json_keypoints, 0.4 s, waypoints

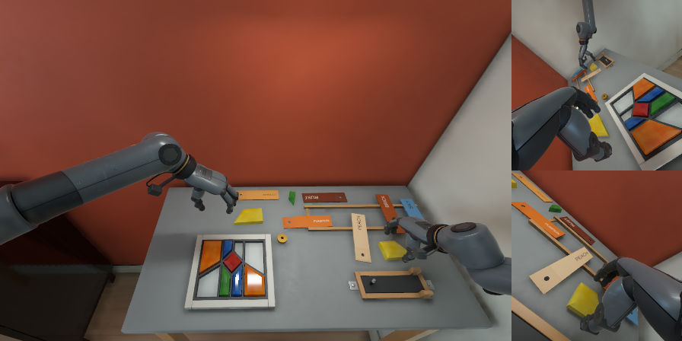R 496 -393 48, 0 0 -100, 99 13 0, 69, tips 16 4 123, 27 89 124, 6 90 124, -13 40 67. L 520 137 155, 0 -1 -100, -6 100 -1, 59, tips 16 -9 123, 27 -84 125, 6 -84 125, -13 -40 66. Base. Camera 131 5 682, 71 4 -70, 5 -100 0
{"right": {"points": [495.8, -392.2, 167.9, 451.3, -398.3, 48.0, 540.1, -387.0, 47.8], "thumb": [16.5, 3.7, 123.4], "index": [27.5, 89.5, 124.2], "middle": [5.6, 89.9, 124.5], "ring": [-13.1, 40.5, 66.8]}, "left": {"points": [520.4, 137.9, 275.1, 518.1, 176.4, 154.7, 522.5, 97.5, 155.4], "thumb": [16.5, -8.6, 123.4], "index": [26.9, -83.9, 124.5], "middle": [5.6, -84.4, 124.6], "ring": [-13.1, -40.0, 66.4]}, "base": [0.0, 0.0, 0.000]}

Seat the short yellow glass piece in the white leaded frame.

{"right": {"points": [497.7, -393.2, 141.6, 461.9, -397.5, 21.7, 532.9, -387.8, 21.6], "thumb": [16.5, 13.0, 123.4], "index": [26.0, 78.3, 124.3], "middle": [5.6, 81.2, 124.5], "ring": [-13.1, 40.5, 66.9]}, "left": {"points": [520.4, 137.6, 274.6, 518.2, 176.1, 154.3, 522.6, 97.2, 154.9], "thumb": [16.6, -8.5, 123.4], "index": [26.5, -83.7, 124.5], "middle": [5.6, -84.6, 124.6], "ring": [-13.3, -40.2, 65.7]}}
